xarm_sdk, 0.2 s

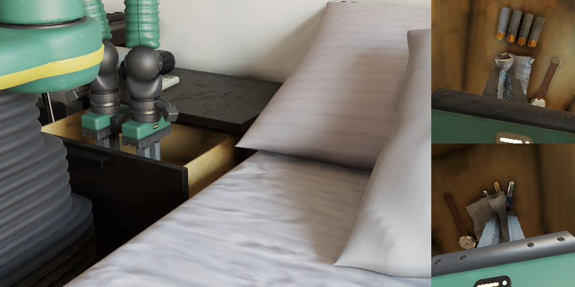R 361 -155 30, 0 0 -100, -100 5 0, 18. L 364 -44 29, 0 0 -100, 100 -4 0, 16. Base. Camera -573 -856 570, 81 46 -37, 49 -87 -1
right.set_servo_cartesian([361.3, -154.9, 29.7, 179.9, 0.1, -92.7])
right.set_gripper_position(139)
left.set_servo_cartesian([364.1, -44.1, 29.4, -179.8, -0.1, 87.6])
left.set_gripper_position(127)
base.move(0.0, 0.0, 0.0)

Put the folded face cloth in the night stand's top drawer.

right.set_servo_cartesian([361.4, -154.8, 32.1, 179.8, 0.1, -92.7])
right.set_gripper_position(282)
left.set_servo_cartesian([363.5, -44.7, 32.6, -179.8, -0.2, 87.7])
left.set_gripper_position(281)
base.move(-0.1, 0.0, 0.0)
